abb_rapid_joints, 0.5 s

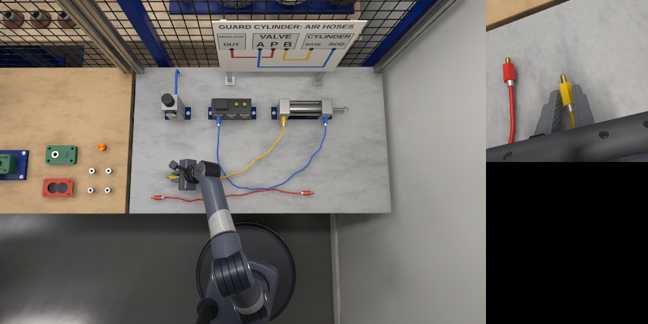R joints -31 36 78 47 61 -93, 436 398 17, -17 64 -75, 97 24 -2, 16. Torso joints 331. Base. Camera 412 117 1125, 13 3 -99, 24 -97 0
MoveAbsJ [-31.5,35.9,78.1,46.6,61.4,-93.5], vmax, fine, tool0;
g_MoveTo 16.5;
Set_torso [330.8];
Set_base [0.0,0.0,0.0];

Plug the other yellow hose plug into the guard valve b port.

MoveAbsJ [-30.8,33.1,73.1,43.5,62.5,-82.2], vmax, fine, tool0;
g_MoveTo 0.1;
Set_base [0.2,0.0,0.0];
